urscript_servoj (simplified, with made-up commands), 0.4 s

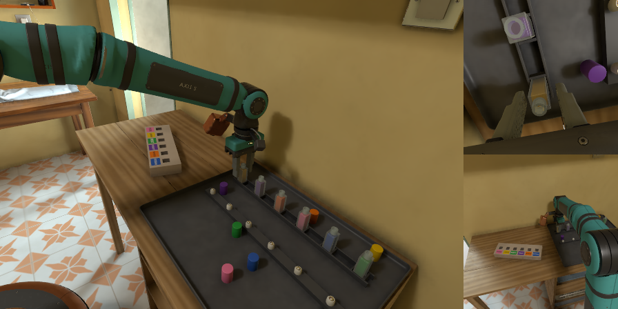R joints 12 16 94 0 70 -96, 785 -154 824, 0 0 -100, -99 11 0, 40. Camera 289 -605 1278, 60 61 -51, 73 -68 5
servoj([0.2089, 0.2792, 1.6456, -0.0011, 1.2131, -1.6674])
rq_move(162)

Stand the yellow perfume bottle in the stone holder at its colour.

servoj([0.2088, 0.2793, 1.6456, -0.0006, 1.2143, -1.6675])
rq_move(213)
